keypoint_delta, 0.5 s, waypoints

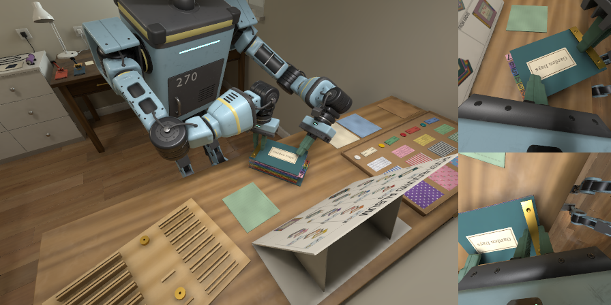R 95 536 599, 0 100 -1, -88 0 48, 17. L 236 533 557, -55 72 -43, -46 17 87, 0. Base. Camera 600, -2 69 73, 100 3 0

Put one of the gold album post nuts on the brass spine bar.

R500489499510500495490500505 L500503500500501501500502501
